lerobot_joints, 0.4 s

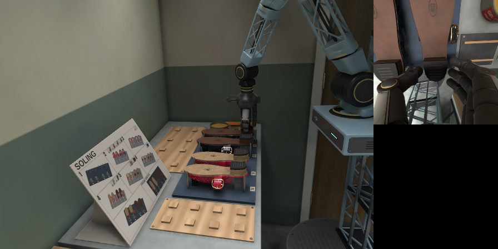R joints -8 26 -39 135 29 28 50, 453 -207 110, -3 -4 -100, -23 -97 5, 61, tips 0 -44 176, 30 41 178, 0 41 178, -30 41 178. Torso joints 489. Camera 593 1146 604, 12 -94 -33, -99 -10 -6
{"j1.pos": -8.3, "j2.pos": 25.6, "j3.pos": -39.0, "j4.pos": 135.0, "j5.pos": 28.6, "j6.pos": 27.9, "j7.pos": 49.6, "grip.pos": 40, "thumb_x.pos": 0.0, "thumb_y.pos": -43.5, "thumb_z.pos": 176.1, "index_x.pos": 30.3, "index_y.pos": 41.2, "index_z.pos": 178.0, "middle_x.pos": 0.0, "middle_y.pos": 41.0, "middle_z.pos": 177.7, "ring_x.pos": -30.3, "ring_y.pos": 40.6, "ring_z.pos": 178.0, "t1.pos": 488.8}

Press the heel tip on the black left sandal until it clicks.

{"j1.pos": -10.8, "j2.pos": 23.6, "j3.pos": -41.8, "j4.pos": 134.6, "j5.pos": 25.8, "j6.pos": 30.2, "j7.pos": 52.0, "grip.pos": 40, "thumb_x.pos": 0.0, "thumb_y.pos": -43.6, "thumb_z.pos": 176.1, "index_x.pos": 30.3, "index_y.pos": 40.9, "index_z.pos": 178.0, "middle_x.pos": 0.0, "middle_y.pos": 41.1, "middle_z.pos": 177.7, "ring_x.pos": -30.3, "ring_y.pos": 41.0, "ring_z.pos": 178.0, "t1.pos": 488.8}
